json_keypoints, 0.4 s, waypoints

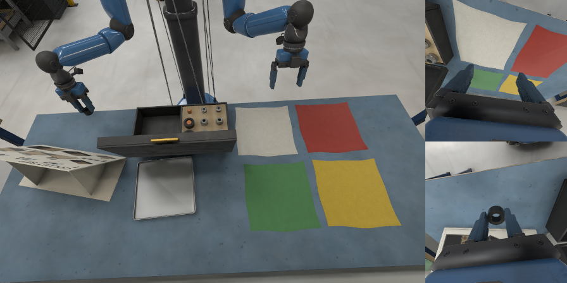R 391 -441 115, 16 0 -99, 0 100 0, 37. L 445 405 224, 34 0 -94, 0 100 0, 94. Base. Camera 958 106 788, -46 0 -89, 8 100 -4
{"right": {"points": [371.5, -440.5, 233.0, 390.8, -469.1, 114.6, 390.6, -412.0, 114.5]}, "left": {"points": [403.9, 404.6, 337.0, 444.7, 461.9, 224.3, 445.1, 347.9, 224.2]}, "base": [0.0, 0.0, 0.000]}

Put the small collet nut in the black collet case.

{"right": {"points": [384.0, -292.8, 254.7, 405.0, -303.4, 136.6, 405.0, -283.4, 136.5]}, "left": {"points": [403.8, 405.1, 336.9, 444.7, 462.2, 224.2, 445.0, 348.3, 224.1]}}
